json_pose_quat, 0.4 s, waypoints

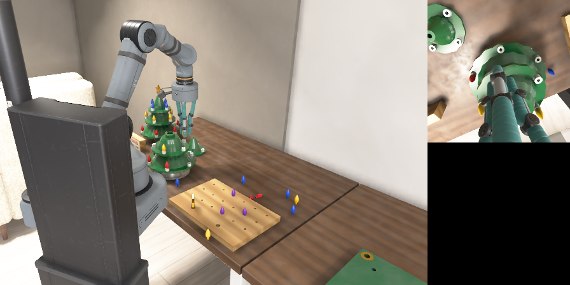R 527 37 151, 0 1 -100, -23 -97 -1, 17. Base. Camera -592 -502 664, 85 32 -41, 36 -93 1
{"arm": {"position": [0.527, 0.037, 0.151], "rotation": [0.003, -0.993, 0.116, -0.001], "gripper": 0.017}, "base": [0.000, 0.000, 0.000]}

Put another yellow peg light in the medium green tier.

{"arm": {"position": [0.528, 0.036, 0.146], "gripper": 0.013}}
